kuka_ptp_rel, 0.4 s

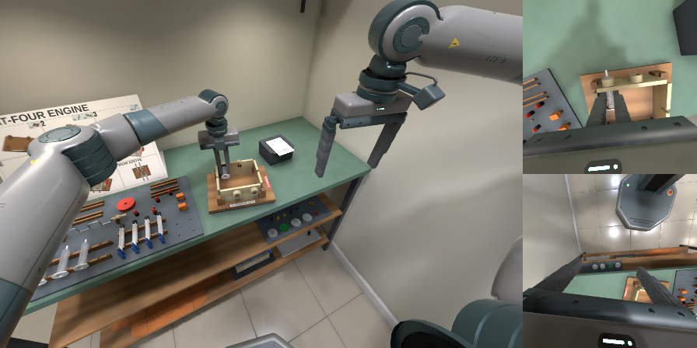R joints 120 60 -95 129 -65 97 -111, 431 -296 273, 0 0 -100, 0 100 0, 128. L joints 88 6 -91 63 89 -88 -123, 715 -11 71, 0 0 -100, 0 -100 0, 16. Torso joints 646. Base. Head -13 43. Camera 136 -21 576, 71 -17 -69, -23 -97 0

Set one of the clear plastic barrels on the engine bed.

L: PTP_REL {A1 0.13, A2 -0.01, A3 0.06, A4 0.16, A5 0.07, A6 -0.19, A7 0.14}
L: GRIP(30.8)
